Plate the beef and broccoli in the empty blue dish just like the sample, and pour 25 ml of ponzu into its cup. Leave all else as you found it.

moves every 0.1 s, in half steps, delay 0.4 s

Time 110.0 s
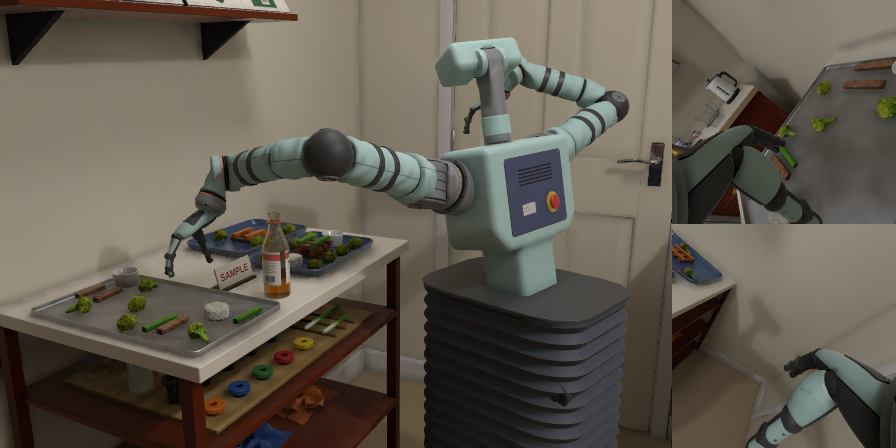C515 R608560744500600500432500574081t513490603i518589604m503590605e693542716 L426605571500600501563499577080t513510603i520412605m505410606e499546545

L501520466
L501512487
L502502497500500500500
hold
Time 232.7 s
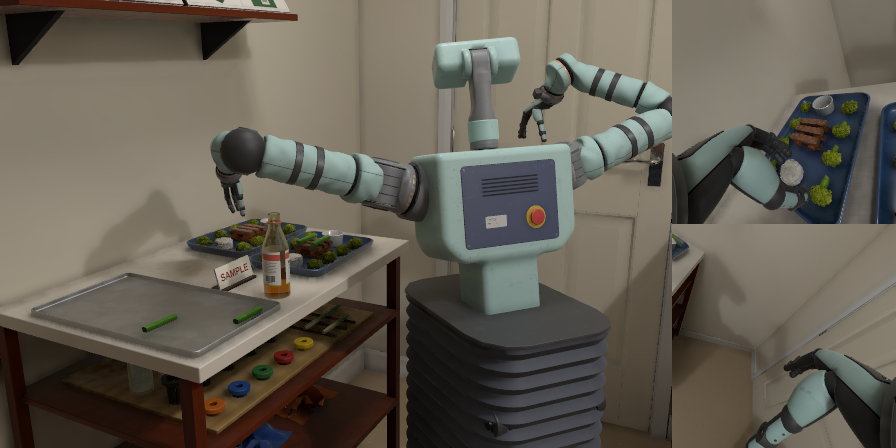C515 R636560708500600500465500594081t513490603i518589604m503590605e704542649 L437597667518598510547500412040t513487605i520435606m506434606e457547571

B501499506
B503497517
B506494528
B508492539
B510490549
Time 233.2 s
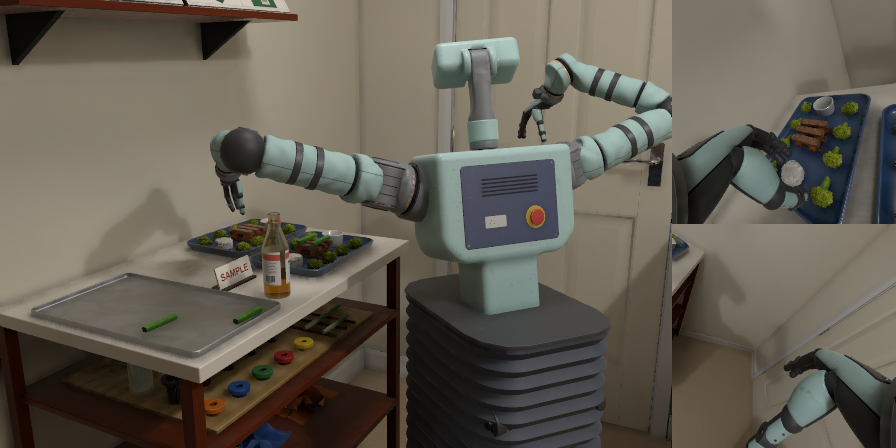C515 R636560708500600500465500594081t513490603i518589604m503590605e704542649 L437597668518598510547500412040t513487605i520435606m506434606e457547571

B512489558
B514488565
B515487570
B516486573
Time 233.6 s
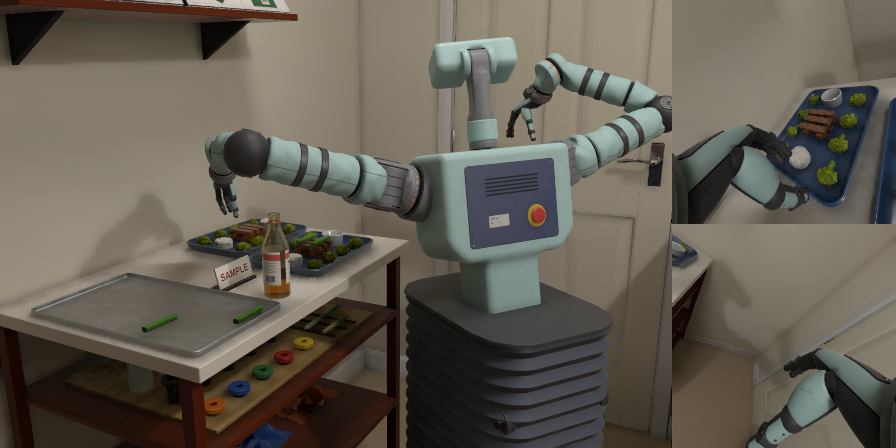C515 R628560714500600500458500591081t513490603i518589604m503590605e701542662 L433597658517598511554500416040t513487605i520435606m506434606e461547564

B516485575
B516485575
B516486573
B515487570
